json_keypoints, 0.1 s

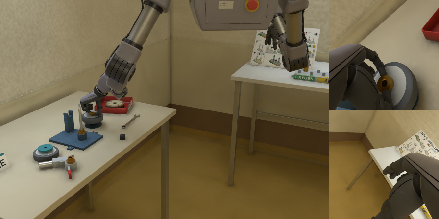R 522 -339 325, 0 0 -100, 100 0 0, 96, tips 15 -12 123, 26 105 124, 5 106 125, -16 106 122, -40 102 103. L 288 566 53, 0 7 -100, -50 -87 -6, 15, tips 16 -25 108, 23 -66 110, 5 -45 63, -12 -43 56, -28 -40 50. Base. Camera -1372 304 737, 93 -5 -37, -5 -100 0
{"right": {"points": [522.1, -338.7, 444.7, 464.1, -338.8, 324.7, 580.1, -338.7, 324.7], "thumb": [15.0, -12.0, 123.1], "index": [25.9, 105.4, 124.4], "middle": [5.0, 106.3, 125.3], "ring": [-16.1, 106.2, 121.7], "little": [-39.7, 102.0, 103.2]}, "left": {"points": [287.6, 557.5, 172.5, 278.9, 550.6, 51.7, 296.4, 581.1, 53.8], "thumb": [15.8, -25.0, 108.2], "index": [22.6, -65.7, 109.9], "middle": [5.0, -44.6, 62.8], "ring": [-11.8, -42.8, 56.0], "little": [-27.8, -40.3, 50.4]}, "base": [0.0, 0.0, 0.000]}

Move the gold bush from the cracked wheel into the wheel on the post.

{"right": {"points": [522.1, -338.8, 444.7, 464.1, -338.9, 324.7, 580.1, -338.9, 324.7]}, "left": {"points": [287.5, 557.3, 172.3, 282.5, 556.8, 52.0, 292.7, 574.6, 53.2], "thumb": [17.1, -30.2, 106.9], "index": [21.6, -58.7, 106.9], "middle": [5.0, -44.1, 63.4], "ring": [-11.7, -43.0, 56.0], "little": [-27.5, -39.9, 50.7]}, "base": [-0.2, -0.1, 0.000]}
